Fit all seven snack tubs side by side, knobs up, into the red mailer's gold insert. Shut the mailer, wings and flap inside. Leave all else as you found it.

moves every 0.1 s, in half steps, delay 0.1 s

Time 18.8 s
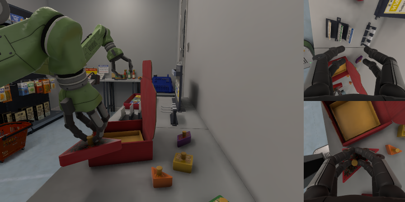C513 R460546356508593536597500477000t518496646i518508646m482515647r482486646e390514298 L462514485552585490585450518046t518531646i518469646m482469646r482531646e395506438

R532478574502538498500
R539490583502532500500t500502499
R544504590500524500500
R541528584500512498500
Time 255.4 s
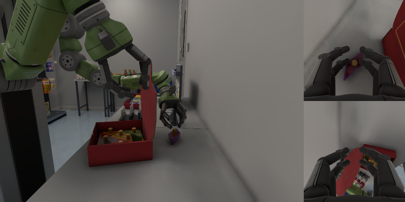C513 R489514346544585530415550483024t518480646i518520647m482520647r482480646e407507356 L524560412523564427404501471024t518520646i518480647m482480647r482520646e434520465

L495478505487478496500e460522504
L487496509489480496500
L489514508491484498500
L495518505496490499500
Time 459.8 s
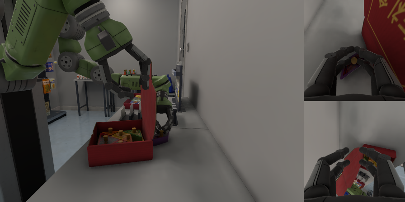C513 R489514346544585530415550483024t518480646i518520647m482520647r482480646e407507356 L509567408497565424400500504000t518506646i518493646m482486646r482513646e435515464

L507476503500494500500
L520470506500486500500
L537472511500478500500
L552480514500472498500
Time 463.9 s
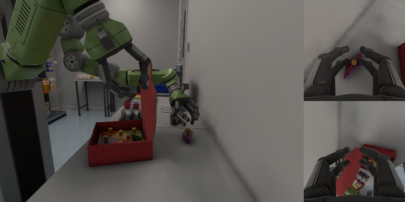C513 R489514346544585530415550483024t518480646i518520647m482520647r482480646e407507356 L539560415531566431409500459024t518520647i518480647m482480646r482521647e443511464

L498530498
L498524500
hold
hold
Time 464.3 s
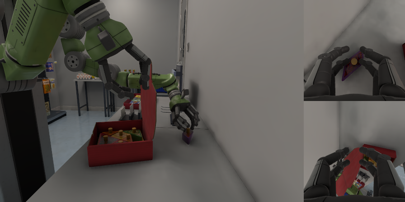C513 R489514346544585530415550483024t518480646i518520647m482520647r482480646e407507356 L539566414531566431409499459024t518520647i518480647m482480646r482521647e444513464

hold
hold
Lt500494500i500505500m500505500r500495500
hold
Lt500494500i500505500r500495500
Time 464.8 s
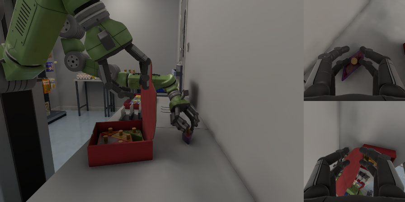C513 R489514346544585530415550483024t518480646i518520647m482520647r482480646e407507356 L539566415531566431409499459024t518520647i518480647m482480646r482520647e444513464

Lt500494500i500505500m500505500r500495500
Lt500494500i500505500m500505500r500495500
Lt500494500i500505500m500501500r500499500
Lt500494500i500505500m500499500
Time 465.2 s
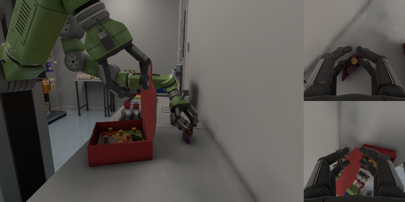C513 R489514346544585530415550483024t518480646i518520647m482520647r482480646e407507356 L539566415531566431409499459008t518511647i518487647m482485647r482515647e444513464

Lt500495500i500505500
Li500506500
Lt500499499i500502499m500503499r500497499
L494490499t500495497i500506496m500509497r500492497
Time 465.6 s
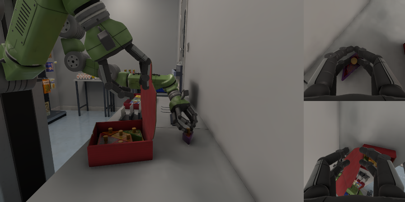C513 R489514346544585530415550483024t518480646i518520647m482520647r482480646e407507356 L539566415531566431409499459000t518505647i518492647m482484647r482515647e444513464

L485474499t500496498i500505497m500507498r500493498
L466466495500508500500m500506498
L436472488500522500500r500494498
L419488482500532500500
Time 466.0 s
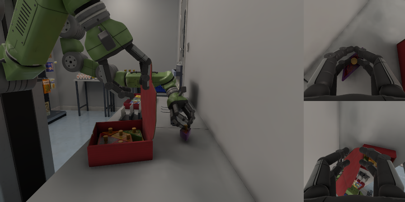C513 R490514346544585530415550483024t518480646i518520647m482520647r482480646e407507356 L534562414528566430408499462000t518505646i518492646m482486647r482514647e441513464

L413504481500536500500
L427518484500530500500
L453530491498518500500
L477526496498508500500
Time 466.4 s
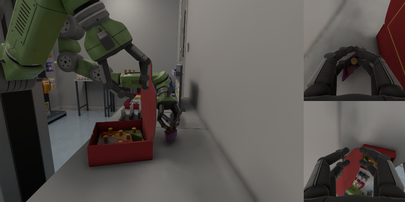C513 R489514346544585530415550483024t518480646i518520647m482520647r482480646e407507356 L518564410513566426402500482000t518505646i518492646m482486647r482514647e434515464

hold
hold
hold
Lt500498498i500504498
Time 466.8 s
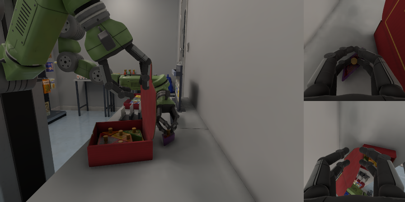C513 R489514346544585530415550483024t518480646i518520647m482520647r482480646e407507356 L517566410512565425401500484000t518505646i518492646m482486647r482514647e433516464

hold
Lt500502499i500500499m500503498r500497498
Lt500510500i500492500m500498499r500502499
Lt500514501i500488501m500495500r500506500
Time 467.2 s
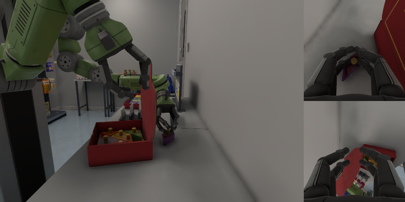C513 R489514346544585530415550483024t518480646i518520647m482520647r482480646e407507356 L517566410512566425401500484000t518506646i518492646m482485647r482514647e433516464

Lt500513501i500488501m500495500r500506500
Lt500507501i500493501m500496501
Lt500502500m500498500
hold
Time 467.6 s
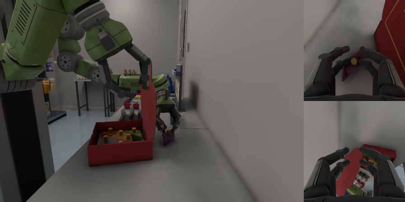C513 R489514346544585530415550483024t518480646i518520647m482520647r482480646e407507356 L517566410512566425401500484024t518520647i518480647m482480647r482520646e433516464

L498496500
L498480500
L498462500500502500500
L503452504500508500500
L507456505500512500500
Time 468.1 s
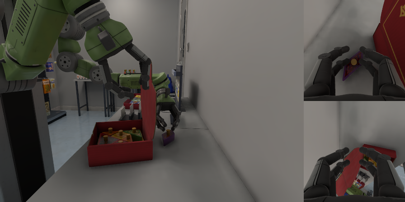C513 R489514346544585530415550483024t518480646i518520647m482520647r482480646e407507356 L517563410511566425401500485024t518520647i518480647m482480646r482520646e433515464

L502482502500510500500
L493510497
L489514498
hold
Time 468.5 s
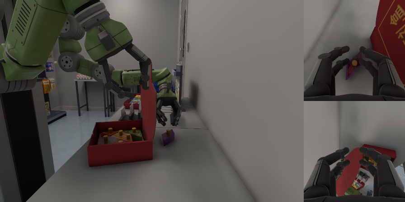C513 R490514346544585530415550483024t518480646i518520647m482520647r482480646e407507356 L517559410507566425400500491024t518520647i518480647m482480646r482520646e436512464

hold
hold
L500514500
L500528500
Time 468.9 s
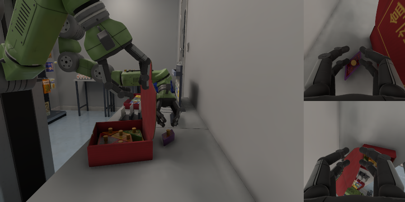C513 R489514346544585530415550483024t518480646i518520647m482520647r482480646e407507356 L516559410507566425400500491024t518520647i518480647m482480646r482520646e435513464

L500534500
L500528500
L498518500
hold
